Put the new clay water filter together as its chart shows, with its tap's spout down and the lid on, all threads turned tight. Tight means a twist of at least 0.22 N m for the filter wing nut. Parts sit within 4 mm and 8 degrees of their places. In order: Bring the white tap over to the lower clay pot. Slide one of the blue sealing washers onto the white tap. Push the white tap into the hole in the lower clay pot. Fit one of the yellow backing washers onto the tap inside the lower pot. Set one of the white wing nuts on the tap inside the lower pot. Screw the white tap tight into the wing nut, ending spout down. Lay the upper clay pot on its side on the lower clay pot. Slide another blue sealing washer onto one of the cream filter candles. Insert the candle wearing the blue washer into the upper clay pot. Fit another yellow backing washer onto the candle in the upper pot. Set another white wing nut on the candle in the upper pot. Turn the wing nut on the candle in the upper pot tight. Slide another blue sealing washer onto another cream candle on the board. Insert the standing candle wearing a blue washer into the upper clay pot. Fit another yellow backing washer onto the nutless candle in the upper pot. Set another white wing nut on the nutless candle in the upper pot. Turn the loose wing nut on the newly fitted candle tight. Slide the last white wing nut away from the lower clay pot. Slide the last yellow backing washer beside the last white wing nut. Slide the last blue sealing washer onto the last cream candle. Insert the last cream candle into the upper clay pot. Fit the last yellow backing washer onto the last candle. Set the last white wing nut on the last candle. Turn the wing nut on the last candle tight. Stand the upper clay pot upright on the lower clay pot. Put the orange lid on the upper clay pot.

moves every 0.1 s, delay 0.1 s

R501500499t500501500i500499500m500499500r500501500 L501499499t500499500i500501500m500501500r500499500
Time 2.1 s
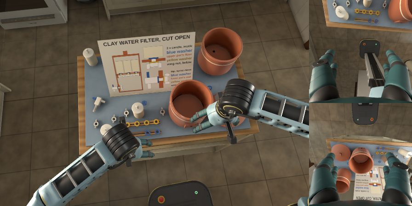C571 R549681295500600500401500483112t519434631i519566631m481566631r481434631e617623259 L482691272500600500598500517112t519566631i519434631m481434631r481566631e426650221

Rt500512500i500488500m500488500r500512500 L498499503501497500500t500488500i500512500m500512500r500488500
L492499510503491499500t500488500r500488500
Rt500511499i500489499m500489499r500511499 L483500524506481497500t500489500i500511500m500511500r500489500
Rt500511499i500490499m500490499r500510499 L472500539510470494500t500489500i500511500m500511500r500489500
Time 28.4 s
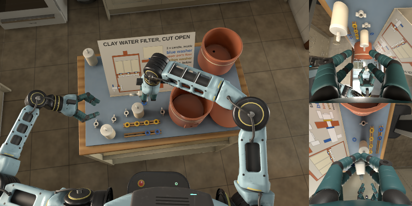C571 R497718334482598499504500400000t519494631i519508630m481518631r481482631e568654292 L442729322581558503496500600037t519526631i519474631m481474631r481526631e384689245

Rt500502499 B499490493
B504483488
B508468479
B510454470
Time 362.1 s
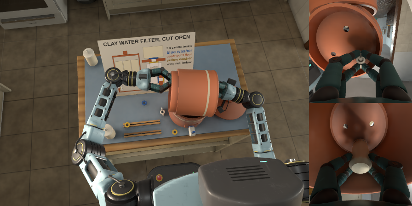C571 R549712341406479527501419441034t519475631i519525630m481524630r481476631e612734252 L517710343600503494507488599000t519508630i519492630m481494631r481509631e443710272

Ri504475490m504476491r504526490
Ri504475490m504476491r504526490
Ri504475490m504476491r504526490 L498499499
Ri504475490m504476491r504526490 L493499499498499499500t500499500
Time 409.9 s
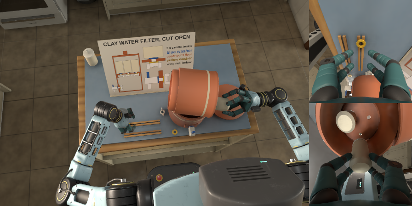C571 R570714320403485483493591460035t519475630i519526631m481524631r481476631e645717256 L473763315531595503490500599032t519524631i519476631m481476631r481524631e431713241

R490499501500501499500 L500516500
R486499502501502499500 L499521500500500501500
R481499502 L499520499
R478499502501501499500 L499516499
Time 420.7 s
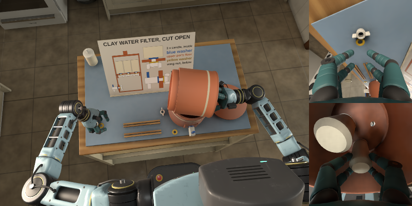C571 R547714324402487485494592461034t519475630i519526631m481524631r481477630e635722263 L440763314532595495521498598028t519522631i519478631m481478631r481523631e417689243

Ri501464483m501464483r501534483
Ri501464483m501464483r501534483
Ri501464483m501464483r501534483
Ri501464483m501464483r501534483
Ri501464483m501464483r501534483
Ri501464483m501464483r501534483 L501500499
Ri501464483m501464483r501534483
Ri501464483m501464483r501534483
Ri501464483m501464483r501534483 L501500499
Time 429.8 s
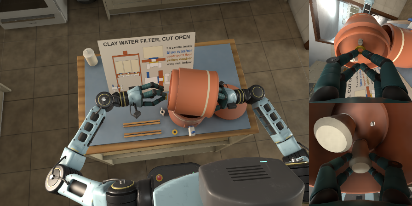C571 R547714324402487485494592461035t519475630i519526631m481524631r481476630e635722263 L508714332597511520495597474007t518511631i519488631m481493631r481505631e426704250

Ri502473490m502474491r502525491
Ri502473489m502474490r502525490 L501499497
Ri502473490m502474491r502525490 L501499497
Ri502473490m502474491r502525490 L503499496
Ri502473490m502474490r502525490 L506499496
Ri502473490m502474490r502525490 L510499496
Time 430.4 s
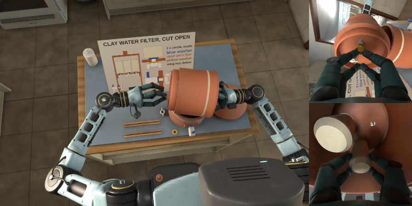C571 R547714324402487485494592461035t519475630i519526631m481524631r481476630e635722263 L509714332597511520495597474007t518511631i519488631m481493631r481505631e426704250

Ri502473490m502474490r502525490 L514499496
Ri502473489m502474490r502525490 L515499497
Ri502473489m502474490r502525490 L514500497
Ri502473490m502474490r502525490 L511500497
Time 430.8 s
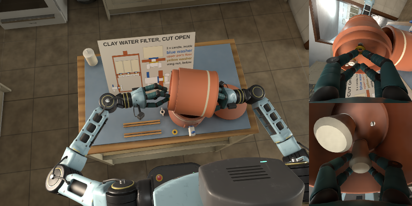C571 R547714324402487485494592461035t519475630i519526631m481524631r481476630e635722263 L512714331597511520495597474007t518511631i519488631m481493631r481505631e426704250

Ri502473490m502474490r502525490 L507500497
Ri502473490m502474490r502525490
Ri502473489m502474490r502525490
Ri502473489m502474490r502525490
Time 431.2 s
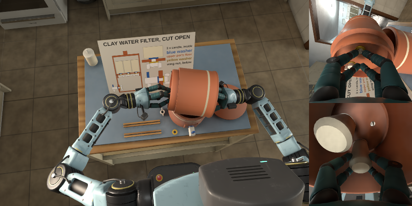C571 R547714324402487485494592461035t519475630i519526631m481524631r481476630e635722263 L515714330597511520495597474007t518511631i519488630m481493631r481505631e427705251

Ri502473489m502474490r502525490
Ri502473490m502474490r502525490
Ri502473490m502474490r502525490 Lt500498499i500505498m500504498r500495498
Ri502473489m502474490r502525490 Lt500504500i500498500m500495500r500505500
Ri502473489m502474490r502525490 Lt500510500i500491500m500487500r500515500
Ri502473489m502474490r502525490 Lt500510501i500489501m500486501r500516501
Ri502473489m502474490r502525490 Lm500489500r500512500
Ri502473489m502474490r502525490
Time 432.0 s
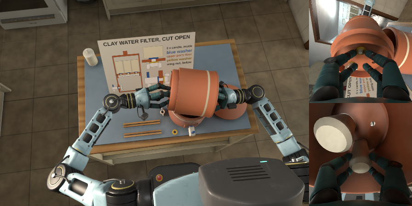C571 R547714324402487485494592461035t519475630i519526631m481524631r481476630e635722263 L515714330597511520495597474021t518519631i519482631m481483631r481516631e427705251

Ri502473489m502474490r502525490
Ri502473489m502474490r502525490 Lm500499500
Ri502473489m502474490r502525490 L497499500
Ri502473489m502474490r502525490 L492499500
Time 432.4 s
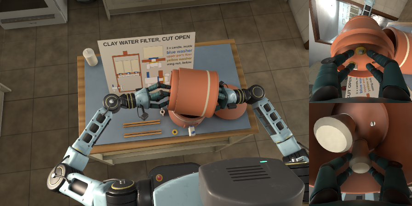C571 R547714324402487485494592461035t519475630i519526631m481524631r481476630e635722263 L515714330597511520495597474027t518521631i519478631m481478631r481522631e427705251

Ri502473489m502474490r502525490 L482500501500499499500
Ri502473489m502474490r502525490 L472502501499496498500
Ri502473489m502474490r502525490 L463508499497489494500
Ri502473489m502474490r502525490 L458514495494479489500
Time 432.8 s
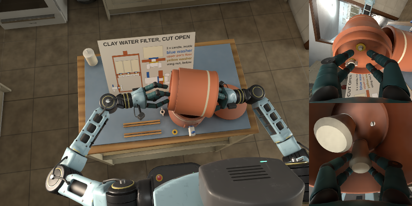C571 R547714324402487485494592461035t519475630i519526631m481524631r481476630e635722263 L511714331597510521496596474028t518521631i519478631m481478631r481522631e426704249

Ri502473489m502474490r502525490 L457521491490469484500
Ri502473489m502474490r502525490 L457527488487462481500e507508430
Ri502473490m502474490r502525490 L457531487483458480500e518513424
Ri502473490m502474490r502525490 L456532486480456481500e529516424
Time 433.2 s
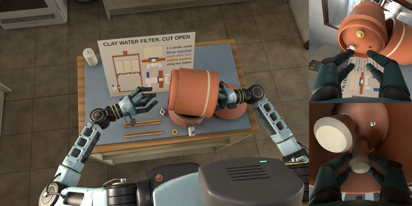C571 R547714324402487485494592461035t519475630i519526631m481524631r481476630e635722263 L497719330588499547518593467028t518522631i519478631m481478631r481522631e424703233

Ri502473490m502474490r502525490 L455532486476455482500
Ri502473489m502474490r502525490 L454532486474455484500
Ri502473489m502474490r502525490 L455531486471456485500
Ri502473490m502474490r502525490 L455531487469458486500
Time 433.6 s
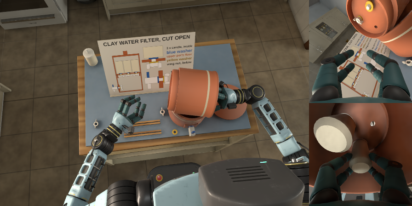C571 R547714324402487485494592461035t519475630i519526631m481524631r481476630e635722264 L482729327557501582552577463028t518522631i519478631m481478631r481522631e432707211

Ri502473490m502474490r502525490 L456530488466460487500
Ri502473490m502474490r502525490 L456529489464462487500
Ri502473489m502474490r502525490 L456528489461464488500
Ri502473489m502474490r502525490 L456528489459466489500
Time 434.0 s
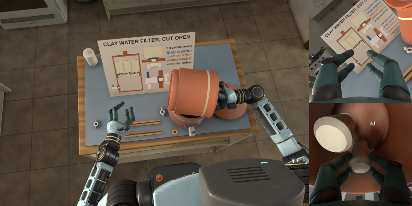C571 R547714324402487485494592461035t519475630i519526631m481524631r481476630e635722264 L467739324519528594577555469028t518522631i519478631m481478631r481522631e438706200

Rt499516496i502473490m502474490r502525490 L456528490456469489500e466487537
Ri502473490m502474490r502525490 L456528491454472489500e462486550
Ri502473489m502474490r502525490 L455528492453475489500e462483560
Ri502473490m502474490r502525490 L454527492451478489500e468485564
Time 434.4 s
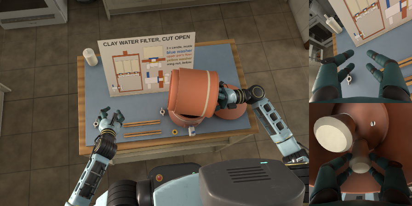C571 R547714324402487485494592461035t519475631i519526631m481524631r481476630e635722264 L452750321495567574592531478028t518522631i519478631m481478631r481522631e430702209

Ri502473490m502474490r502525490 L454526492451482489500e479492565
Rt499516495i502473490m502474490r502525490 L455524492452485488500
Ri502473490m502474490r502525490 L462519493460489489500
Ri502473490m502474490r502525490 L473513495469492491500
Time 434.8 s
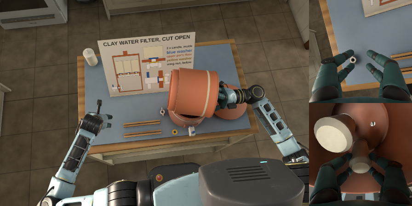C571 R547714324402487485494592461035t519475631i519526631m481524631r481476630e635722263 L438760318493596529599511488028t518522631i519478631m481478631r481522631e422700229

Ri502472489m502473490r502526490 L485507497481495494500
Rt499519494i502469487m502470487r502529487 L493503498
Rt499522492i502466484m502467484r502533484
Rt499518494i502470487m502471488r502528488
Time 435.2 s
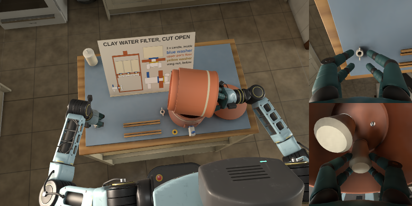C571 R547714324402487485494592461035t519475631i519526631m481524631r481476630e635722263 L431764317500600501600500494028t518522631i519478631m481478631r481522631e423703240

Rt499516495i502473489m502475490r502525490
Ri502474490m502475491r502525491
Ri502473489m502475490r502525490 L500500500t500495500i500505500m500505500r500495500
Ri502473489m502474490r502525490 L500504499
Ri502473490m502474491r502525490 L500510499t500498500i500502500m500501500r500499500
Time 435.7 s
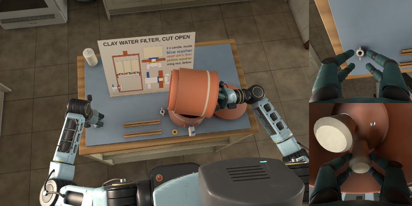C571 R547714324402487485494592461035t519475631i519526631m481524631r481476630e635722263 L430764317500600500600500494023t518519631i519480631m481480631r481520631e423703240

Ri502473490m502475491r502525490 L500517499499500501500t500493497i500509497m500509497r500492497
Ri502473489m502474490r502525490 L500521500t501500500i500501500m500501500r500499500
Ri502473489m502474490r502525490 L500520500
Ri502473489m502474490r502525490 L500515500t500503501i500498501
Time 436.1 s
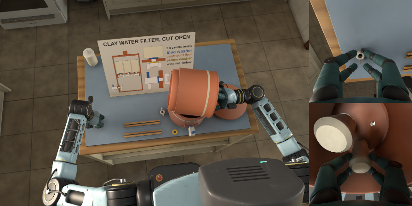C571 R547714324402487485494592461035t519475630i519526631m481524631r481476630e635722263 L430769317500600499600500494015t519515631i519485630m481485630r481516630e425705241

Ri502473489m502474490r502525490 L500509499m500499501
Ri502473489m502474490r502525490
Ri502473489m502474490r502525490
Ri502473489m502474490r502525490
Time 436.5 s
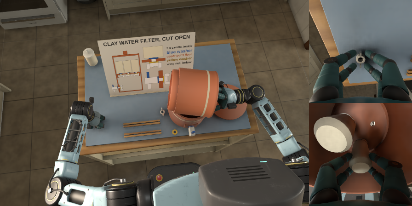C571 R547714324402487485494592461035t519475630i519526631m481524631r481476630e635722263 L430773317499600499600501494018t518517631i519483631m481483631r481517631e426706241

Ri502473489m502474490r502525490
Ri502473489m502474490r502525490 Lt500498500i500502500m500503500r500498500
Ri502473489m502474490r502525490 Lt500495500i500505500m500505500r500496500
Ri502473489m502474490r502525490 Lm500505500r500496500
Ri502473489m502474490r502525490 Lt500495500i500505500m500505500r500496500
Ri502473489m502474490r502525490 Lt500495500i500505500m500505500r500496500
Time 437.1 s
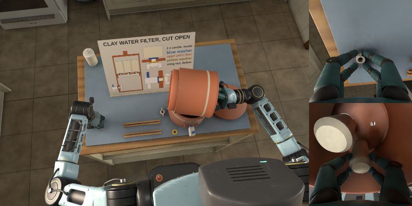C571 R547714324402487485494592461035t519475630i519526631m481524631r481476630e635722263 L430773317499600499600501494009t518513631i519487631m481487631r481513631e426706241

Ri502473489m502474490r502525490 Lt500495500i500505500m500505500r500496500
Ri502473489m502474490r502525490 Lt500495500i500505500m500505500r500496500
Ri502473489m502474490r502525490 Lt500499500i500500501m500505500r500496500
Ri502473489m502474490r502525490 Lt500498499i500503499m500503499r500498499
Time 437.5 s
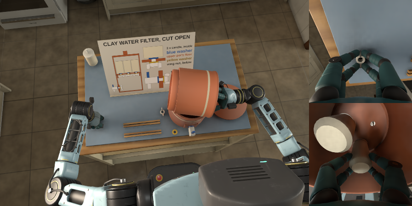C571 R547714324402487485494592461035t519475630i519526631m481524631r481476630e635722263 L430773317499600499600501494001t518508632i519491632m481492632r481510631e426706241

Ri502473489m502474490r502525490 Lt500490495i500516492m500515492r500486493
Ri502473489m502474490r502525490 Lt500482490i500526484m500525484r500475485
Ri502473489m502474490r502525490 Lt500479488i500530480m500529480r500471481
Ri502473489m502474490r502525490 Lt500480489r500472482
Ri502473489m502474490r502525490 L500498499t500481489m500528481
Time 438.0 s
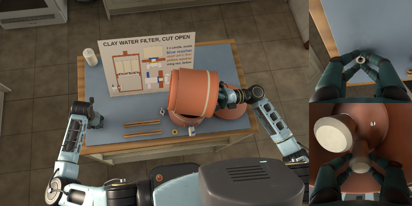C571 R547714324402487485494592461035t519475630i519526631m481524631r481476630e635722263 L430773317499600499600501494000t518507630i519493631m481494631r481508630e426706241

Ri502473489m502474490r502525490 L500497499
Ri502473489m502474490r502525490 L500493499
Ri502473489m502474490r502525490 L501488499
Ri502473489m502474490r502525490 L506478500500499497500
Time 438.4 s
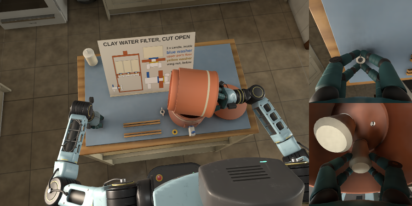C571 R547714324402487485494592461035t519475630i519526631m481524631r481476630e635722263 L430772317499600500600501494000t518507630i519493631m481494631r481508630e426706241

Ri502473489m502474490r502525490 L512467501500496494500
Ri502473489m502474490r502525490 L523457504499493487500
Ri502473489m502474490r502525490 L534451506498489481500
Ri502473489m502474490r502525490 L544449509497486474500
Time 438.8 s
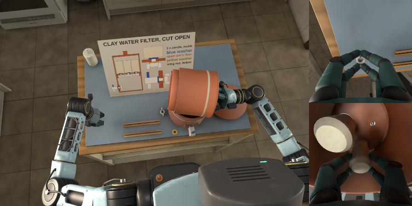C571 R547714324402487485494592461035t519475630i519526631m481524631r481476630e635722263 L435761318507600500600493499000t518507630i519493631m481494631r481508630e424704241

Ri502473489m502474490r502525490 L550449511495484468500
Ri502473489m502474490r502525490 L555451513493483464500e511511520
Ri502473489m502474490r502525490 L557453514491483460500e509508521
Ri502473489m502474490r502525490 L558455515489484458500e510507522
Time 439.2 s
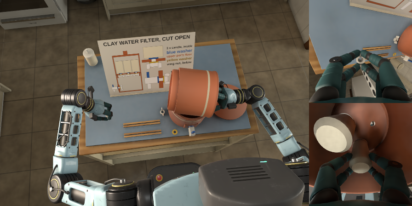C571 R547714324402487485494592461035t519475630i519526631m481524631r481476630e635722263 L451745321540592499590461517000t518507630i519493631m481494631r481508630e427707245

Ri502473489m502474490r502525490 L559456514487486457500e511507521
Ri502473489m502474490r502525490 L560457514485489456500e517512522
Ri502473489m502474490r502525490 L561458513483491456500
Ri502473489m502474490r502525490 L562458511482494456500
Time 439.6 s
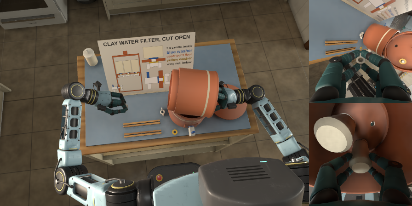C571 R547714324402487485494592461035t519475630i519526631m481524631r481476630e635722263 L471731326577564496561430537000t518507630i519493631m481494631r481508630e430709252

Ri502473489m502474490r502525490 L564460509482497458500
Ri502473489m502474490r502525490 L564463505484500461500
Ri502473489m502474490r502525490 L562469502486502466500
Ri502473489m502474490r502525490 L556477499489502474500
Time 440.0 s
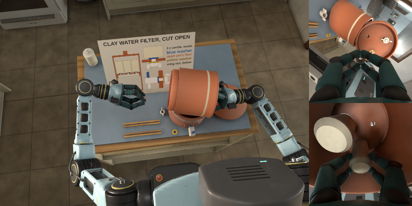C571 R547714324402487485494592461035t519475630i519526631m481524631r481476630e635722263 L491718329597524490525419554000t518506630i519493631m481494631r481508630e440716258

Ri502473489m502474490r502525490 L547485497492502483500
Ri502473489m502474490r502525490 L534492496496501490500
Ri502473489m502474490r502525490 L523496496
Ri502473489m502474490r502525490 L512499497
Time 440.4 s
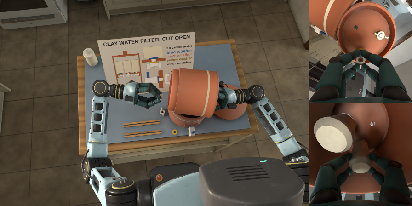C571 R547714324402487485494592461035t519475631i519526631m481524631r481476630e635722263 L506713328599504486512421560000t518506630i519493631m481494631r481508630e448722260

Ri502473489m502474490r502525490 L506499498
Ri502473489m502474490r502525490
Ri502473489m502474490r502525490
Ri502473489m502474490r502525490 L500500499
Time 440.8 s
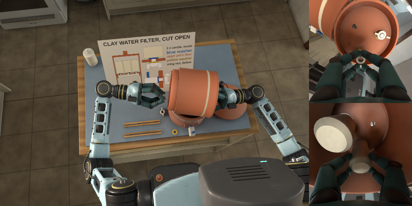C571 R547714324402487485494592461035t519475631i519526631m481524631r481476630e635722263 L508713328599503487510421560000t518506630i519493631m481494631r481508630e450722259

Ri502473489m502474490r502525490
Ri502473489m502474490r502525490
Ri502473489m502474490r502525490 L503499498
Ri502473489m502474490r502525490 L505499497t500482490i500530480
Ri502473489m502474490r502525490 L507499497
Ri502473489m502474490r502525490 L507499497
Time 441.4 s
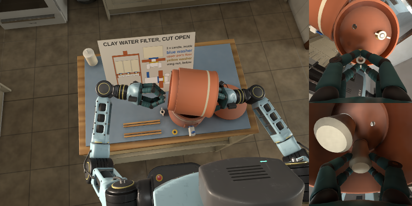C571 R547714324402487485494592461035t519475631i519526631m481524631r481476630e635722263 L509713328599503487510421560000t518507630i519493631m481494631r481508630e450723259

Ri502473489m502474490r502525490 L507499498
Ri502473489m502474490r502525490 L508499498
Ri502473489m502474490r502525490 L508500498
Ri502473489m502474490r502525490 L507500497
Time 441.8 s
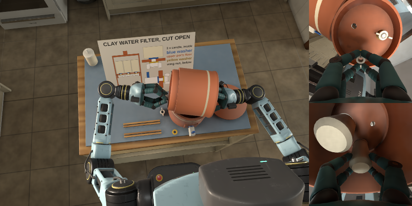C571 R547714324402487485494592461035t519475631i519526631m481524631r481476630e635722263 L511713327599503487510421560000t518507630i519493631m481494631r481508630e451723259

Ri502473489m502474490r502525490 L507500497
Ri502473489m502474490r502525490 L506499498
Ri502473489m502474490r502525490 L506499498
Ri502473489m502474490r502525490 L506499498
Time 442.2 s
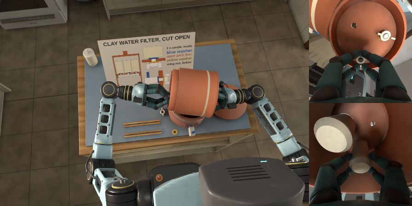C571 R547714324402487485494592461035t519475630i519526631m481524631r481476630e635722263 L513713327599503486510421560000t518507630i519493631m481494631r481508630e451724259

Ri502473489m502474490r502525490 L506500498
Ri502473489m502474490r502525490 L506500498
Ri502473489m502474490r502525490 L506500498
Ri502473489m502474490r502525490
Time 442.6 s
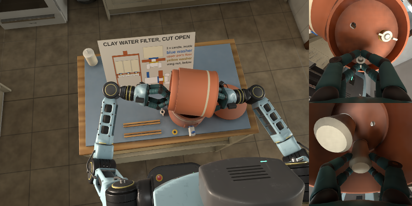C571 R547714324402487485494592461035t519475631i519526631m481524631r481476630e635722263 L515713327599503487510421560000t518507630i519493631m481494631r481508630e452724259

Rt499519494i502468486m502469487r502530487 L500499499
Rt499521493i502467485m502468486r502532486
Ri502467485m502468486r502531486
Ri502467485m502468486r502531486
